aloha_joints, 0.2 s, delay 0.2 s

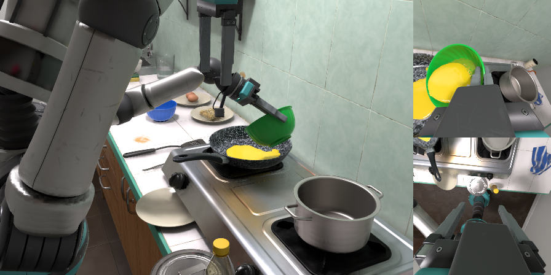R joints 158 4 -130 60 -20 107 -139, 339 -19 505, 0 0 -100, 0 -100 0, 80. L joints 72 46 -49 83 71 -58 36, 633 190 296, 74 -39 -55, -11 -87 47, 6. Torso joints 272. Camera 50 -652 691, 36 84 -41, 92 -39 1
[1.257, 0.799, -0.857, 1.446, 1.246, -1.016, 0.625, 0.08, 2.760, 0.065, -2.266, 1.047, -0.346, 1.871, -2.418, 1.00, 0.272]

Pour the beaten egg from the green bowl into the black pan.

[1.155, 0.859, -0.766, 1.460, 1.375, -0.897, 0.588, 0.00, 2.760, 0.066, -2.266, 1.048, -0.347, 1.871, -2.418, 1.00, 0.272]
